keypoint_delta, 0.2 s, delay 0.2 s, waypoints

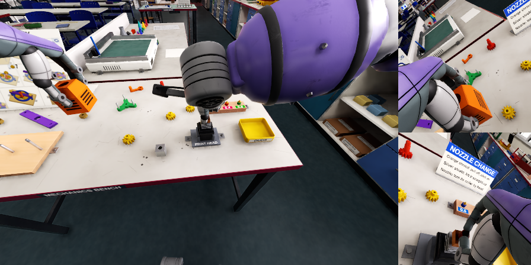R 24 282 311, 2 100 8, 24 -9 97, 3, tips 18 33 106, 18 59 108, 7 44 64, -10 42 56. L -281 171 266, 0 100 0, 12 0 -99, 45, tips 15 -18 124, 24 -78 125, 6 -78 125, -10 -44 55. Camera 378, 0 75 66, 100 0 0

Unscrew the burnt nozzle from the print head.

R506498504499499503467500489t501509496i502491495m500501498r500500500 L500500500498499516503499484t501481496i499510498m500509498r500500500
